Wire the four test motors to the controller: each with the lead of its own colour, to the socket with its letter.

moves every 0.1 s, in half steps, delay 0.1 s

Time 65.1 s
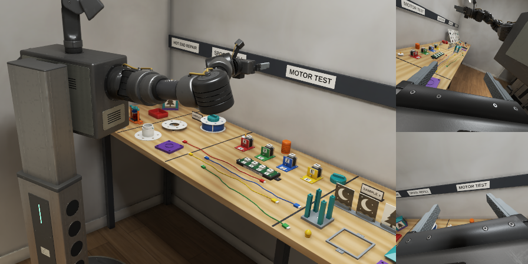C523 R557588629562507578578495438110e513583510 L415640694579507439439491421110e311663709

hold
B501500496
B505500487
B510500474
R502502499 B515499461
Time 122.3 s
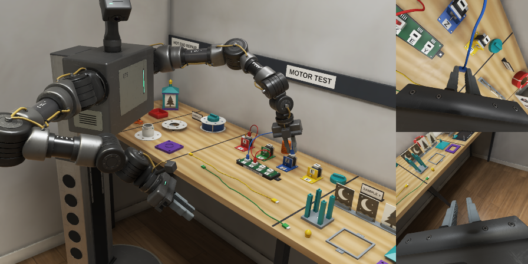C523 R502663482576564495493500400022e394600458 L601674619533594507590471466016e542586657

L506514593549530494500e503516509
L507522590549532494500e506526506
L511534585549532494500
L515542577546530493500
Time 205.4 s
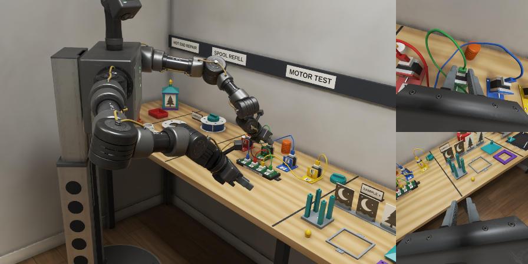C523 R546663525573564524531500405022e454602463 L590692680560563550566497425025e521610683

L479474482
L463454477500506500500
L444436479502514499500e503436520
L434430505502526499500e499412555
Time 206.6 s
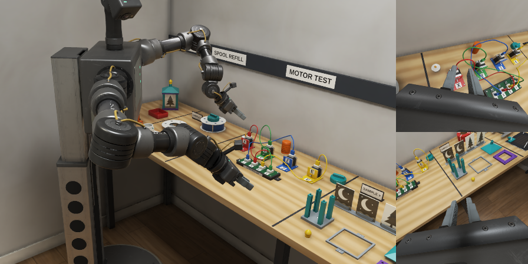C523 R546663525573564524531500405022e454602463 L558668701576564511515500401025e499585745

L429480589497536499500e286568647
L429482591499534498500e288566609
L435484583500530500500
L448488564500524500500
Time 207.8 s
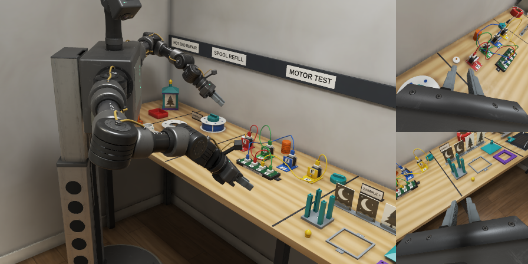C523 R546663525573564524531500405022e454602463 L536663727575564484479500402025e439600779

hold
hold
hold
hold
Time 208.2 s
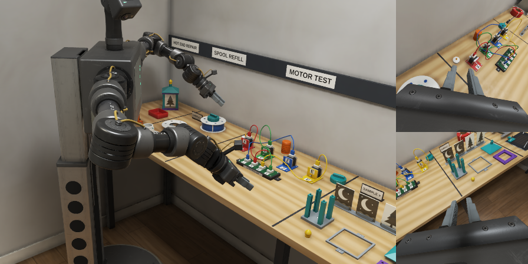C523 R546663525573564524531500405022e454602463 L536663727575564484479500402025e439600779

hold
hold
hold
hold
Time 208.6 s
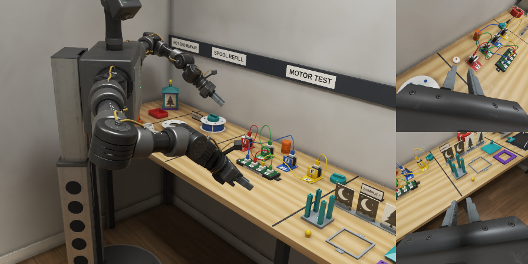C523 R546663525573564524531500405022e454602463 L536663727575564484479500402025e439600779

done
